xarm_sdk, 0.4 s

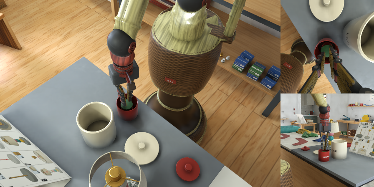R 510 -86 103, 1 0 -100, 72 -69 1, 12. Camera 973 188 867, -53 -25 -81, -41 91 -1
arm.set_servo_cartesian([509.8, -85.9, 103.2, 179.5, -0.2, 46.2])
arm.set_gripper_position(80)

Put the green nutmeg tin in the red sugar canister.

arm.set_servo_cartesian([510.1, -86.0, 105.1, 179.5, -0.2, 46.2])
